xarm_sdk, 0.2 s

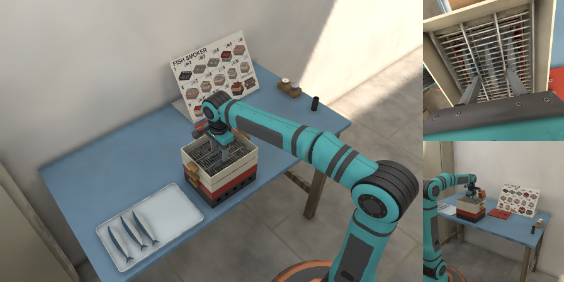R 586 221 960, 0 0 -100, 96 26 0, 57. Base. Camera -237 556 1933, 65 -24 -72, -38 -92 -3
arm.set_servo_cartesian([585.7, 221.1, 960.5, -179.9, 0.2, 105.3])
arm.set_gripper_position(438)
base.move(0.0, 0.0, 0.0)

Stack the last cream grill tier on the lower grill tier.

arm.set_servo_cartesian([585.4, 220.9, 956.7, -180.0, 0.2, 105.3])
arm.set_gripper_position(361)
base.move(-0.1, 0.2, 0.0)
